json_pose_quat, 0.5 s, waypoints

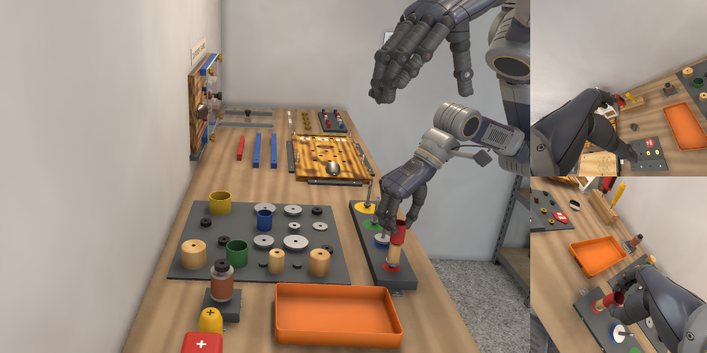R 348 -122 123, 0 0 -100, 99 16 0, 22, tips 16 28 124, 23 65 125, 6 65 125, -10 42 56, -22 41 51. L 506 106 461, 0 0 -100, -100 0 0, 96, tips 15 12 123, 21 -106 124, 4 -106 125, -13 -107 122, -28 -104 102. Base. Camera 821 569 574, -24 -88 -41, -97 24 4
{"right": {"position": [0.348, -0.122, 0.123], "rotation": [0.002, -0.648, -0.761, 0.000], "gripper": 0.022, "thumb": [0.016, 0.028, 0.124], "index": [0.023, 0.065, 0.125], "middle": [0.006, 0.065, 0.125], "ring": [-0.010, 0.042, 0.056], "little": [-0.022, 0.041, 0.051]}, "left": {"position": [0.506, 0.106, 0.461], "rotation": [0.000, -0.707, 0.707, 0.002], "gripper": 0.096, "thumb": [0.015, 0.012, 0.123], "index": [0.021, -0.106, 0.124], "middle": [0.004, -0.106, 0.125], "ring": [-0.013, -0.107, 0.122], "little": [-0.028, -0.104, 0.102]}, "base": [0.000, 0.000, 0.000]}

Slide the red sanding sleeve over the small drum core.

{"right": {"position": [0.349, -0.122, 0.099], "rotation": [-0.001, -0.527, -0.850, -0.001], "gripper": 0.007, "thumb": [0.016, 0.038, 0.122], "index": [0.023, 0.060, 0.124], "middle": [0.006, 0.060, 0.124], "ring": [-0.011, 0.042, 0.056], "little": [-0.021, 0.040, 0.052]}}
